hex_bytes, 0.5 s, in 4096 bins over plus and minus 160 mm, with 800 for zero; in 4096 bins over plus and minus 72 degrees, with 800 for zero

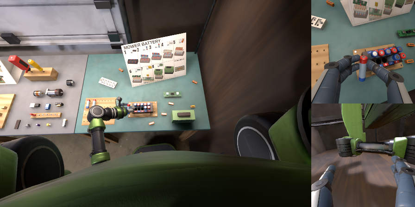R 229 519 -60, 4 -99 -13, 9 13 -99, 126, tips 0 -75 146, 12 74 147, -12 74 147. L -174 838 312, 24 80 55, 96 -10 -26, 12, tips 0 15 144, 12 -15 146, -12 -14 146. Base. Head -7 68. Camera 1794, 0 93 37, 100 0 0

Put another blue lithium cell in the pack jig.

80080680180080080000080080080080080080080080080084CA8A7987F0B9F7E6FFF800800800800800800800800800800800800800800
